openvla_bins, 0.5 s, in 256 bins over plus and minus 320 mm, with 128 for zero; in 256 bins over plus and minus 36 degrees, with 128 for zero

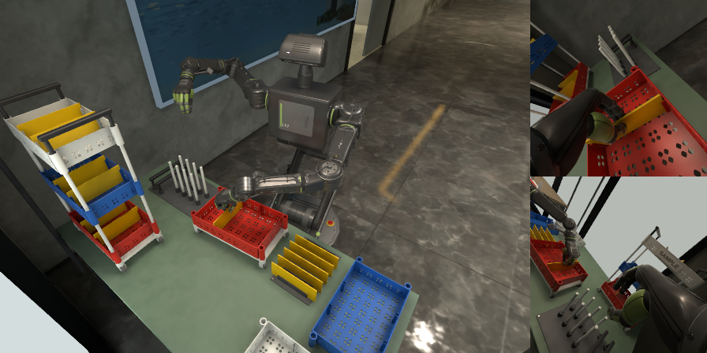R -346 -296 1298, -1 95 30, -8 30 -95, 34, tips 15 22 124, 23 71 125, 6 72 125, -10 40 66, -21 39 60. L -152 136 1206, -2 74 67, 85 37 -38, 2, tips 15 -38 124, 24 -54 126, 6 -55 125, -10 -43 56, -22 -42 51. Base. Camera 1002, -2 -76 -64

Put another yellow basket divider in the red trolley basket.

128 128 128 128 128 128 91 128 128 128 128 128 128 128 128 128 128 128 128 128 128 128 130 117 116 128 123 123 45 128 130 128 128 125 128 128 125 128 128 129 130 128 129 130 128 128 128
